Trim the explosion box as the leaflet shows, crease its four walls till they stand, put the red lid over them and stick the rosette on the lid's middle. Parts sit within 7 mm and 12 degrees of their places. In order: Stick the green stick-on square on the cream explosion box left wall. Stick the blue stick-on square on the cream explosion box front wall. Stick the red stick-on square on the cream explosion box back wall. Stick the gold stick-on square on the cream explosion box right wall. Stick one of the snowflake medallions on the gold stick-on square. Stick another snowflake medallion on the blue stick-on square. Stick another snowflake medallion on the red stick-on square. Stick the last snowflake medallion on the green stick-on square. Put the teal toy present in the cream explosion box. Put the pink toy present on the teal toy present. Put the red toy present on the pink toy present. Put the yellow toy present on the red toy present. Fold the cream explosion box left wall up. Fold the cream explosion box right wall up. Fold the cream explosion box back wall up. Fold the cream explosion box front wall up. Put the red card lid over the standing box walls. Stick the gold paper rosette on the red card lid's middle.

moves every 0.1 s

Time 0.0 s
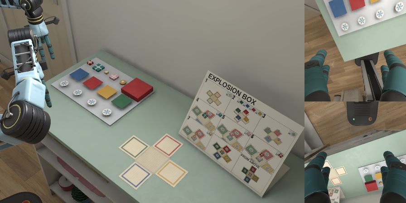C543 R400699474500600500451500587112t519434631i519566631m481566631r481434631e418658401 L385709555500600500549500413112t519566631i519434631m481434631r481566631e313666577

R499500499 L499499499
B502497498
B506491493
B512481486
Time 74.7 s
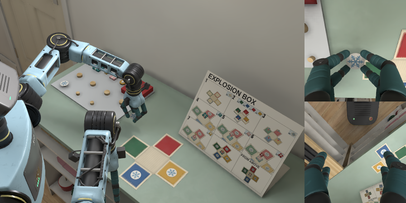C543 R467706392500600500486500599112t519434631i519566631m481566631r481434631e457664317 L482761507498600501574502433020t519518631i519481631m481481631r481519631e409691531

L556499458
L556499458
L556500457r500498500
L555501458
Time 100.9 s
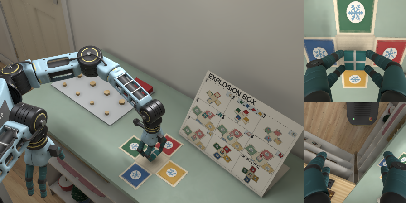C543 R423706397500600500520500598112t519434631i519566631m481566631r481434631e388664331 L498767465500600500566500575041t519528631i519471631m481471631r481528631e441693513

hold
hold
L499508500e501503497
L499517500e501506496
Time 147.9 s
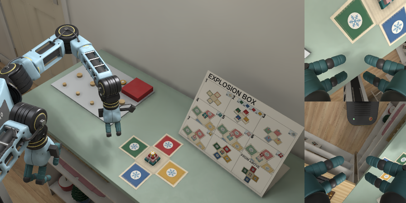C543 R423706397500600500520500598037t519473611i519526610m481526610r481474610e388665331 L459758481499598482514483403030t519523609i519477609m481477609r481523609e414693550

L494500502
L497500501500504500500
L498499500
hold
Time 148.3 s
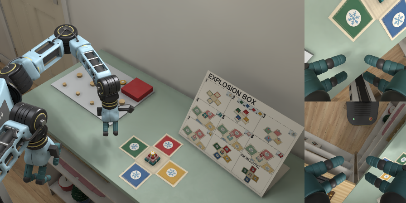C543 R423706397500600500520500598037t519473611i519526610m481526610r481474610e388665331 L458759481498598482507482402030t519523609i519477609m481477609r481523609e413694551

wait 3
R498499499
hold
hold
R498500499
L499500499
hold
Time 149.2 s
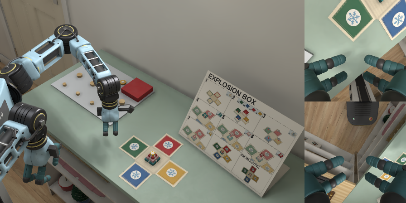C543 R423705397500600500520500598037t519473611i519526610m481526610r481474610e388665331 L458759481498598482507482402030t519523609i519477609m481477609r481523609e413694551

hold
R501500501501501499500
R508502503502502496500
R519505507504503492500
R531508511506505487500
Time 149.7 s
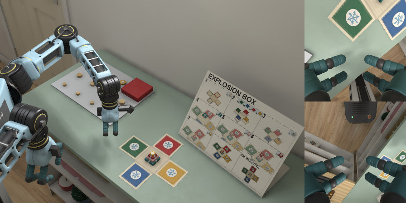C543 R426706398504600502522497598037t519473611i519526610m481526610r481474610e389665331 L458759481498598482507482402030t519523609i519477609m481477609r481523609e413694551

R544510515509506482500
R556510518512507477500e507507501
R566507521515506472500e508508501
R573503523517504468500e509510501
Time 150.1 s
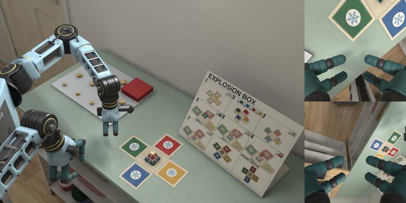C543 R444710404527595512527480594037t519473611i519526610m481526610r481474610e392667332 L458759481498598482507482402030t519523609i519477609m481477609r481523609e413694551

R577498526519501463500e510513500
R576492530520496460500e511516501
R569487536520490458500e512518501
R556483542520482458500e513520501
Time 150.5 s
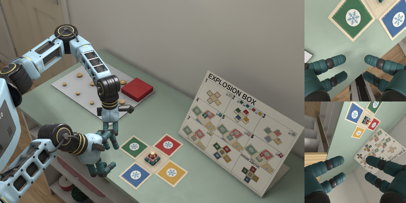C543 R472708415563571532510452587037t519473611i519526610m481526610r481474610e396672333 L458759481498598482507483402030t519523609i519477609m481477609r481523609e413694551

R537484548519474459500e513522501
R514491554516465461500e513523502
R488503557512457465500e513525503
R467517557507450470500
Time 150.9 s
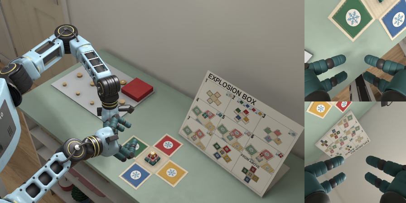C543 R481703433568530566456445571037t519473611i519526610m481526610r481474610e401678334 L458759481498598482507482402030t519523609i519477609m481477609r481523609e413694551

R455531553503447476500e519536509
R455544546499447483500e525542519
R460561535493450489500e526548525
R466575523484454493500e526548532
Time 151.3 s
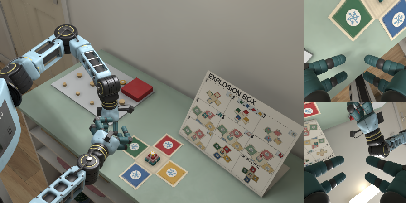C543 R467716451523519595413460529037t519473611i519526610m481526610r481474610e408690339 L458759481498598482507482402030t519523609i519477609m481477609r481523609e413694551

R470582510476458494500e522544535 Le501500500
R474580498468462490500e517533535
R482570486463467485500e515518534
R493558476460471481500e512506531
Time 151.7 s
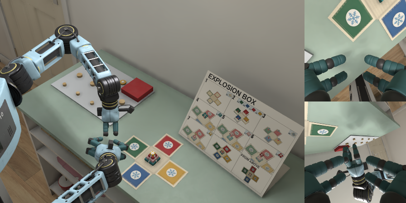C543 R457744453483549586404474496037t519473611i519526610m481526610r481474610e415703350 L458759481498598482507482402030t519523609i519477609m481477609r481523609e413694551

R506545468459476479500e511500530
R516535463459481479500e509496527
R522525461460486481500e508495526 Le501499500
R525517460462490483500e506495524 L499499499
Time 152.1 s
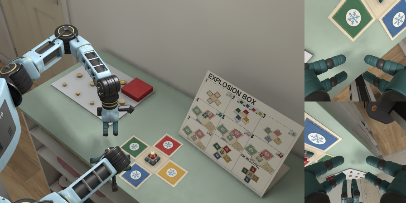C543 R461759440481586548403490479037t519473611i519526610m481526610r481474610e418703359 L458759481498598482507483402030t519523609i519477609m481477609r481523609e413694551

R526508462466494484500e505495522 Le501497499
R524502466471497486500e504495518
R521497471476499488500e503496515
R517496477481500491500e502497513
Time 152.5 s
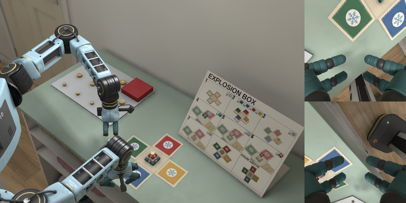C543 R470761427494599514403497476037t519473611i519526610m481526610r481474610e419702365 L458759481498598482507482402030t519523609i519477609m481477609r481523609e413693551

R512495484485500493500e501498511
R507496490e502499509
Re501500505
R500499498498500499500
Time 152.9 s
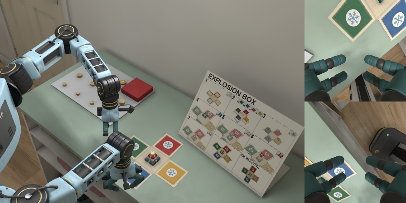C543 R473760422499600501403499476037t519473611i519526610m481526610r481474610e420702367 L458759481498598482507482402030t519523609i519477609m481477609r481523609e413693551

R499499499
hold
hold
B501499501
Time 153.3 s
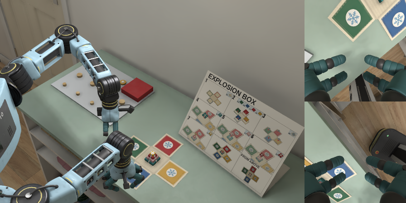C543 R473760422500600500403500476037t519473611i519526610m481526610r481474610e420701368 L458759481498598482507482402030t519523609i519477609m481477609r481523609e413693551

B505495507
B512488519
B520479532
B528471544
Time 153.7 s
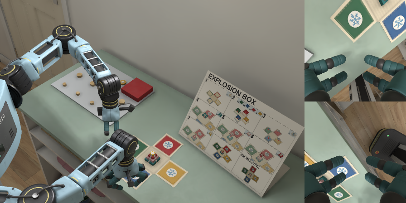C543 R477760424500600499404500471037t519473611i519526610m481526610r481474610e427701366 L459758482499598482512482402030t519523609i519477609m481477609r481523609e411693548

B535465553
B540460562
B544457568
B547454572
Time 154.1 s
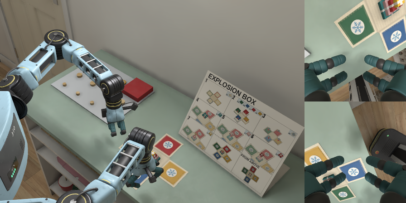C543 R492760428500600500411500455037t519473611i519526610m481526610r481474610e452701362 L464759481502598482529482406030t519523609i519477609m481477609r481523609e404693539

B549453574
B548454573
B546456569
B542459564
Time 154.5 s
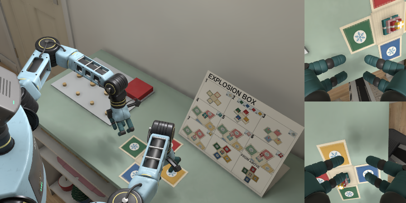C543 R508760436500600500422499437037t519473611i519526610m481526610r481474610e483701364 L469759483506598483549483414030t519523609i519477609m481477609r481523609e398693526

B537464557
B530470547
B522477535
B514485523
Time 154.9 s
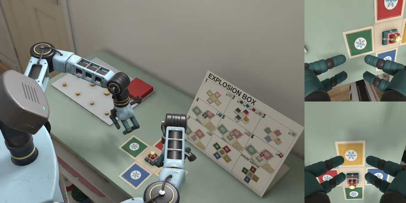C543 R518760444500600500432499426037t519473611i519526610m481526610r481474610e503701369 L473759484508598484560483422030t519523609i519477609m481477609r481523609e395693518

B507494510
hold
hold
hold
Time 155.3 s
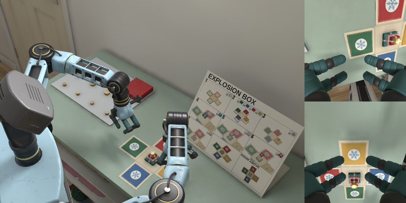C543 R518760446500600499434500425037t519473611i519526610m481526610r481474610e506701370 L472759485509598484562482423030t519523609i519477609m481477609r481523609e395693517

hold
hold
hold
hold
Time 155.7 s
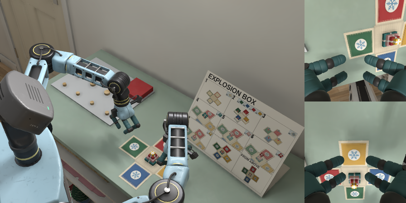C543 R519760445500600499434500425037t519473611i519526610m481526610r481474610e506701370 L473759485508598484562482423030t519523609i519477609m481477609r481523609e396693517

R499511499 L499509499
R500523500 L500520499
R500536500 L500533500
R500542501 L500540500501500499500
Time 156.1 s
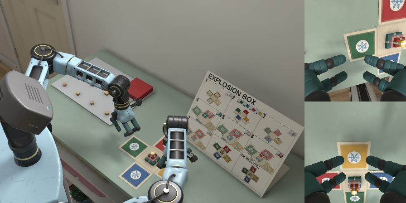C543 R519767446500600499434499425037t519473611i519526610m481526610r481474610e505705371 L473764485508598484562483423030t519523609i519477609m481477609r481523609e397695517

R500538500 L499540500
R499531499 L499536499
R499523498 L500527499
R500518499501500499500 L500519498
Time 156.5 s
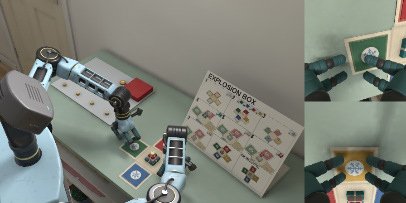C543 R519779446500600499434499425037t519473611i519526610m481526610r481474610e504710372 L473778486508598485562483423030t519523609i519477609m481477609r481523609e400698517

R500511499 L502510497
R499507498 L503504496
Ri500501501m500501501r500499501 L505501496
L506500496
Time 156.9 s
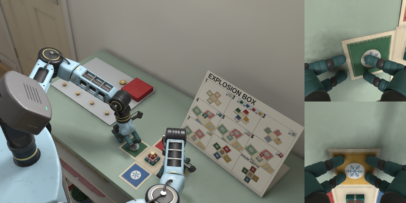C543 R519780446501600500434501425036t519474610i519526610m481525610r481474610e503711372 L473780485509598485562483423030t519523609i519477608m481477609r481523609e402698517

Rm500502502 Li500500501
L502500498500500499500
Rt500499501r500498502 L501497498500501495500
Ri500502502 L501495498501502490500
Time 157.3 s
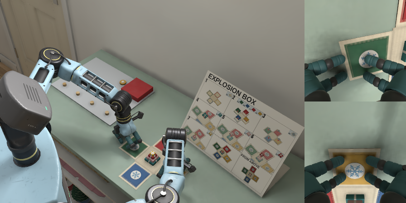C543 R519780446501600500434501425036t519474610i519526610m481525610r481474610e503711372 L474780484510598485562482423031t519523609i519476609m481477609r481523609e402698517

L501493498502502485500i500502501
Rm500503503 L501491498503502482500
L501492498505502481500i500504499
L501492497506502480500i500505498
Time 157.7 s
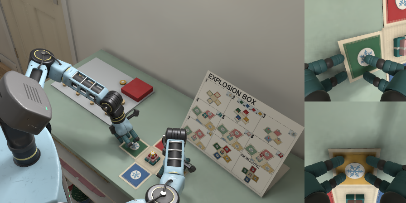C543 R519780446501600500434501425036t519474610i519526610m481525610r481474610e503711372 L475777484529595488555473421033t519523609i519474611m481477609r481523609e392700517

L502493497506499481500i500506498
Rt500498502i500503503r500497503 L504494496506495483500i500507497
Rm500504504 L505495496504490486500
L506496496502486489500i500507497
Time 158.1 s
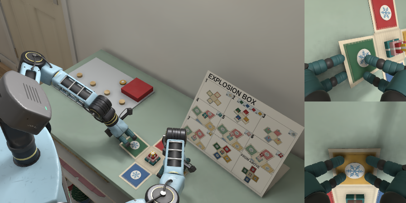C543 R519780446501600500433501425036t519474611i519526610m481525610r481474610e503711372 L476775484549587497553467422032t519523609i519474610m481477609r481523609e384701516

L506497496500484492500i500507497
L507498497499482494500i500508497
Ri500504502m500505503 L506496500498482496500
L505494503497482497500
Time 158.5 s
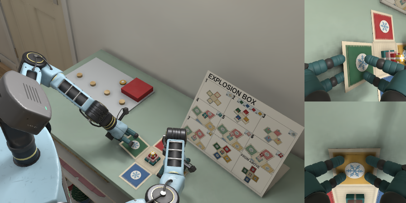C543 R519780446501600500434500425036t519474611i519526611m481525611r481474611e503711372 L478773484555583507565462434031t519523609i519476609m481477609r481523609e385702516

Rr500496502 L504492503494485501500i500507498
L504491502491489504500
Rm500506503 L505490499488495508500
Re499502501 L506488495487501510500i500501500e508491501
